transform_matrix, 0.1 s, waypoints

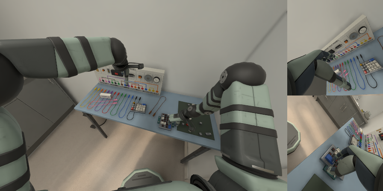R 412 -253 53, -4 -11 -99, 42 90 -12, 15, tips 12 20 105, 12 59 106, 6 36 62, -8 34 55. L 571 26 360, 0 0 -100, -100 0 0, 81, tips 13 10 103, 18 -89 104, 3 -89 105, -11 -90 102. Base. Camera 134 -12 684, 67 -9 -73, -13 -99 0
right matrix: -0.906 0.420 -0.044 0.412 0.422 0.899 -0.112 -0.253 -0.008 -0.120 -0.993 0.053; gripper: 0.015; thumb: 0.012 0.020 0.105; index: 0.012 0.059 0.106; middle: 0.006 0.036 0.062; ring: -0.008 0.034 0.055
left matrix: 0.000 -1.000 -0.002 0.571 -1.000 0.000 0.002 0.026 -0.002 0.002 -1.000 0.360; gripper: 0.081; thumb: 0.013 0.010 0.103; index: 0.018 -0.089 0.104; middle: 0.003 -0.089 0.105; ring: -0.011 -0.090 0.102
base: 0.000 0.000 0.000

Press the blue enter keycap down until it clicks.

right matrix: -0.906 0.419 -0.049 0.411 0.422 0.898 -0.121 -0.254 -0.006 -0.130 -0.991 0.052; gripper: 0.016; thumb: 0.013 0.019 0.105; index: 0.013 0.058 0.106
left matrix: 0.000 -1.000 -0.001 0.571 -1.000 0.000 0.001 0.026 -0.001 0.001 -1.000 0.360
